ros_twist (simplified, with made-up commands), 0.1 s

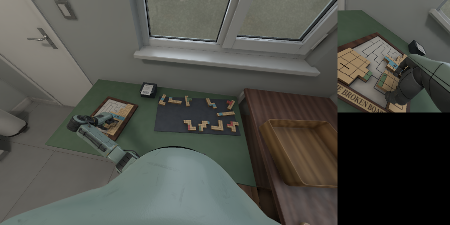R 447 503 46, 0 1 -100, 98 -22 0, 32, tips 19 21 149, 20 91 150, 8 54 76, -13 51 67. Base. Camera 102 10 781, 57 7 -82, 13 -99 0

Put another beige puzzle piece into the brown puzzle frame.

twist: {linear: {x: 0.005, y: 0.000, z: -0.026}, angular: {x: 0.00, y: 0.00, z: 0.00}}
gripper: {position: 0.017}
thumb: {thumb_x: 0.000, thumb_y: 0.000, thumb_z: 0.000}
index: {index_x: 0.000, index_y: 0.000, index_z: 0.000}
middle: {middle_x: 0.000, middle_y: 0.000, middle_z: 0.000}
ring: {ring_x: 0.000, ring_y: 0.000, ring_z: 0.000}
cmd_vel: {linear: {x: 0.000, y: 0.000}, angular: {z: 0.00}}
